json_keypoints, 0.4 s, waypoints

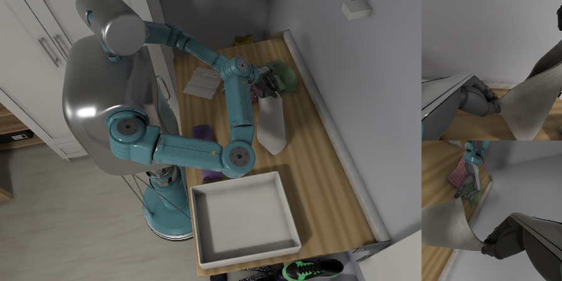R 530 -55 1124, 55 -39 -74, 49 87 -9, 0, tips 17 35 126, 21 50 125, 5 47 125. L 520 81 940, 12 -81 -58, -99 -9 -9, 0, tips 15 -38 126, 22 -53 127, 5 -50 126. Base. Camera 252 -715 1915, 2 55 -84, 98 -19 -11
{"right": {"points": [464.0, -8.3, 1213.1, 524.8, -63.6, 1125.1, 534.6, -46.3, 1123.2], "thumb": [16.6, 35.3, 125.6], "index": [21.1, 49.9, 125.4], "middle": [5.3, 47.1, 124.8]}, "left": {"points": [505.0, 177.4, 1009.6, 509.7, 79.8, 939.3, 529.6, 81.6, 941.0], "thumb": [14.6, -37.7, 125.7], "index": [22.4, -53.1, 126.5], "middle": [5.0, -49.9, 125.9]}, "base": [0.0, 0.0, 0.000]}

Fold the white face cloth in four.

{"right": {"points": [460.0, -52.4, 1214.7, 508.8, -90.9, 1111.5, 520.2, -74.5, 1112.8], "thumb": [17.6, 64.1, 113.9], "index": [19.5, 33.5, 118.7], "middle": [4.9, 40.6, 121.3]}, "left": {"points": [481.3, 166.4, 1049.9, 497.3, 83.2, 964.3, 516.8, 85.6, 968.0], "thumb": [18.0, -66.5, 113.7], "index": [19.0, -33.2, 117.4], "middle": [4.7, -41.6, 121.3]}, "base": [-0.5, -0.1, 0.000]}
